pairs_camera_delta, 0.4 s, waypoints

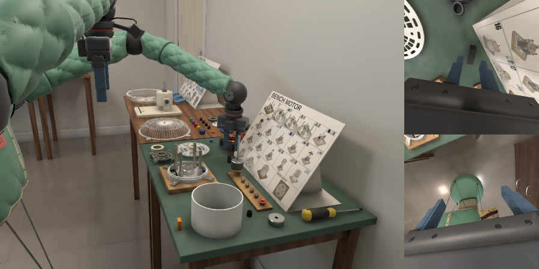R -229 -103 744, -3 94 35, 22 35 -91, 110. L 113 46 1236, -3 94 35, 89 18 -42, 32. Camera 540, 3 -94 -35

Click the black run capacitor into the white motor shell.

R: position x=+0 y=+0 z=+0 | L: position x=+0 y=+32 z=+13 rotation rx=+0.1 ry=-0.5 rz=-0.2
